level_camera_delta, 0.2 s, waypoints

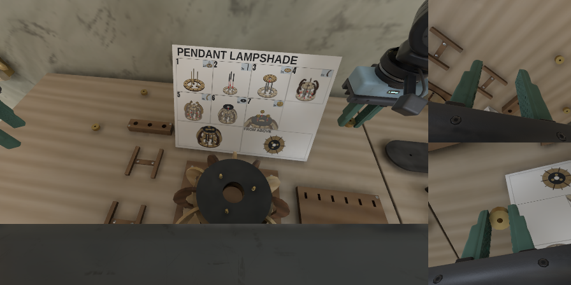R 306 327 270, 0 100 1, -99 -1 12, 22. L -382 287 211, 0 100 -1, -35 1 94, 42. Base. Head 0 57. Camera 533, 0 84 54, 100 0 0

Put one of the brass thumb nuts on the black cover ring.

R444492463499454500478 L500500500 B500500500
